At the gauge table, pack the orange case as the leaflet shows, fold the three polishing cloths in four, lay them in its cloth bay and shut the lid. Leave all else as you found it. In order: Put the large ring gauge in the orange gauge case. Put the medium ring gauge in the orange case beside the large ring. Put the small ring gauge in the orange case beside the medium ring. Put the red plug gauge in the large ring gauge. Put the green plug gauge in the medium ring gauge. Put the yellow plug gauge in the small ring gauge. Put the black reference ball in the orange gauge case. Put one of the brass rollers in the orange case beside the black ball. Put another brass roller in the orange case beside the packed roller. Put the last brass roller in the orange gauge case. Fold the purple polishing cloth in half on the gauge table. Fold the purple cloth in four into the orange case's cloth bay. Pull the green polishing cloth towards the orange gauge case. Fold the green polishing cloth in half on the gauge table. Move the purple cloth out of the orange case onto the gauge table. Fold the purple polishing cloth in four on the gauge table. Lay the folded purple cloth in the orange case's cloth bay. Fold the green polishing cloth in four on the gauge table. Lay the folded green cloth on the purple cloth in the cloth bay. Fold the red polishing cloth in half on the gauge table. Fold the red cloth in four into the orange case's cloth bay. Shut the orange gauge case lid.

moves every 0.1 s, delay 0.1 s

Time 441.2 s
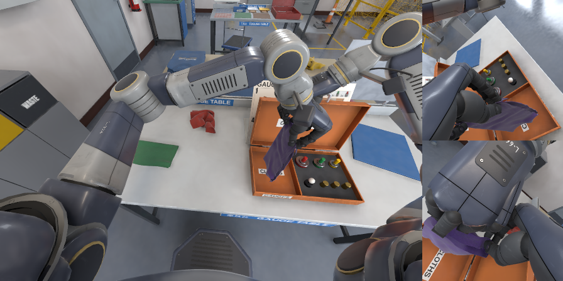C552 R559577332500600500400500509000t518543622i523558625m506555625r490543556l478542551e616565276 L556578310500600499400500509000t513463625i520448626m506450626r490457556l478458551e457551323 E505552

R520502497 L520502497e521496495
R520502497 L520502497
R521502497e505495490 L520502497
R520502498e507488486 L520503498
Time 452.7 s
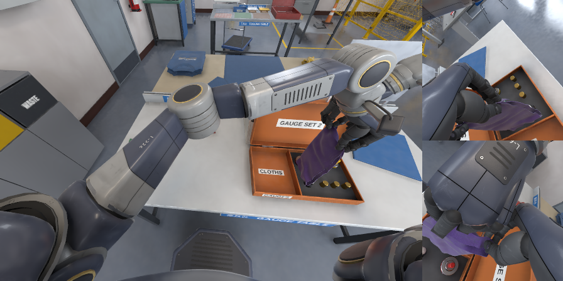C552 R592581332500600500400500509000t518543622i523558625m506555625r490543556l478542551e622560264 L590582310500600500400500509000t513463625i520448626m506450626r490457556l478458551e489550310 E505552

L498500499
hold
hold
hold
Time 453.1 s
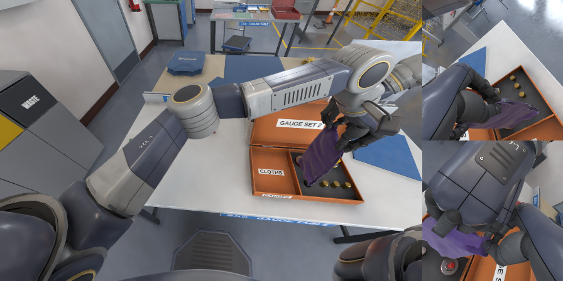C552 R592581332500600500400500509000t518543622i523558625m506555625r490543556l478542551e622560264 L590583310500600500400500509000t513463625i520448626m506450626r490457556l478458551e489550310 E505552

hold
hold
hold
hold
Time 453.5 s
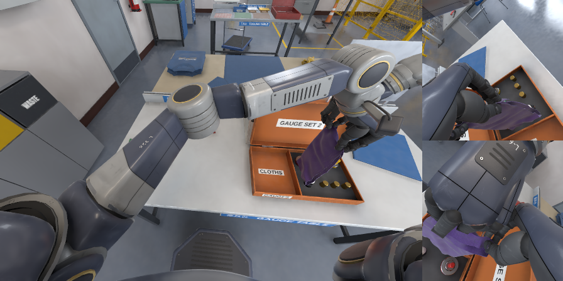C552 R592581332500600500400500509000t518543622i523558625m506555625r490543556l478542551e622560264 L590583310500600500400500509000t513463625i520448626m506450626r490457556l478458551e489550310 E505552

hold
hold
hold
hold
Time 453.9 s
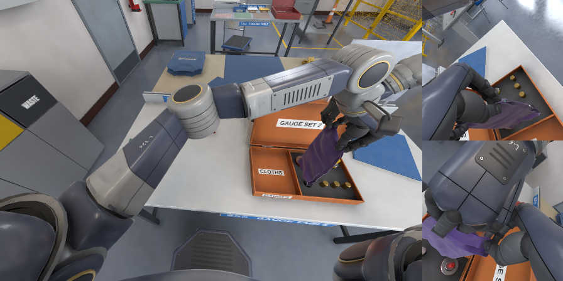C552 R592581332500600500400500509000t518543622i523558625m506555625r490543556l478542551e622560264 L590583310500600500400500509000t513463625i520448626m506450626r490457556l478458551e489550310 E505552

hold
hold
hold
R498503499 L498502499
R498506499 L498506499
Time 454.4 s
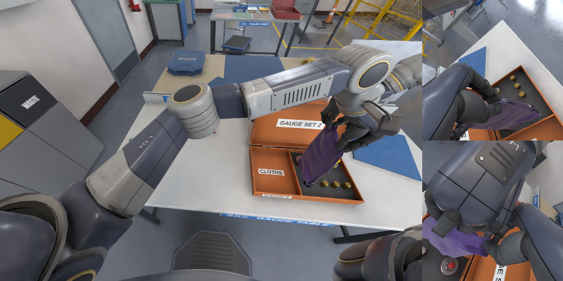C552 R592582332500600500400500509000t518543622i523558625m506555625r490543556l478542551e622560264 L590583310501600500400501509000t513463625i520448626m506450626r490457556l478458551e489550310 E505552

R497509499 L497510499
R496511499 L496512499500500501500
R495511499 L495511500
R493509500 L494508500
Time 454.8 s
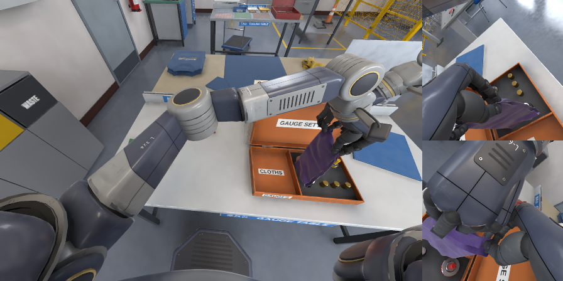C552 R591586332500600500400500509000t518543622i523558625m506555625r490543556l478542551e622563263 L589587310500600500400500509000t513463625i520448626m506450626r490457556l478458551e488553311 E505552

R491507500 L490507500
R488506500e499502501 L488507500e489501506
R486506500 L486506500e489503507
R486505500 L486505500e487503507
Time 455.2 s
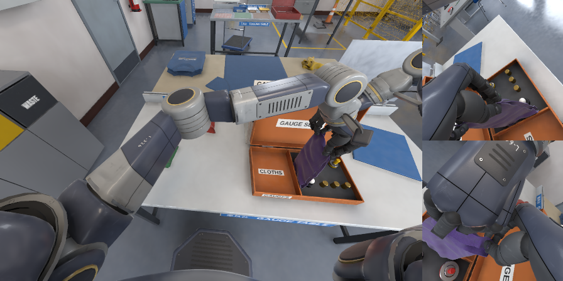C552 R587590333500600500400500509000t518543622i523558625m506555625r490543556l478542551e622565263 L585591310500600500400500509000t513463625i520448626m506450626r490457556l478458551e484554313 E505552

R487506500 L487506500e489505506
R488507500 L488507500
R488508499 L488509499
R489506500 L489507500
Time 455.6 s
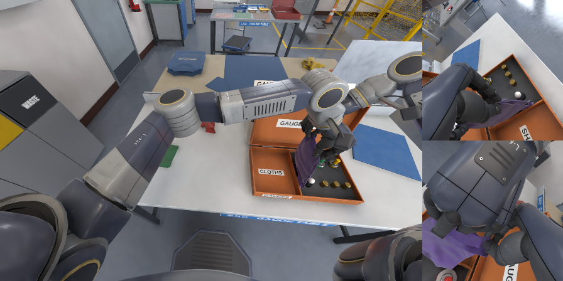C552 R582593333500600500400500509000t518543622i523558625m506555625r490543556l478542551e621567264 L580594311500600500400500509000t513463625i520448626m506450626r490457556l478458551e479557316 E505552

R489507500 L489508500
R490508500 L489508500
R489508500 L489508500
R489508500 L489508500
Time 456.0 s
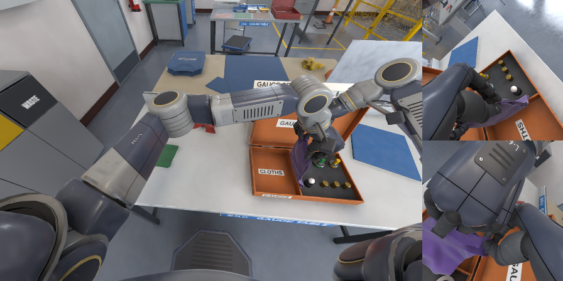C552 R577598333500600500400500509000t518543622i523558625m506555625r490543556l478542551e620570264 L575599311500600500400500509000t513463625i520448626m506450626r490457556l478458551e473560319 E505552

R489508499 L489508500
R489508499e499502502 L489508499
R489507500 L489507499
R490507500 L489507500e490501503
